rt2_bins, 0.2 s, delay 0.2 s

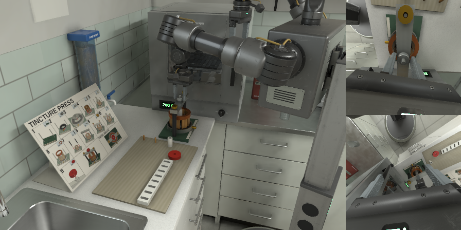R 316 -21 1386, 0 0 -100, 0 100 0, 110. L 553 57 1094, 0 0 -100, 99 15 0, 37. Base. Camera -175 1093 1650, 53 -71 -46, -80 -60 0

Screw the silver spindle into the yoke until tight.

0 128 128 128 128 128 128 0 128 128 128 128 128 212 168 128 128 128
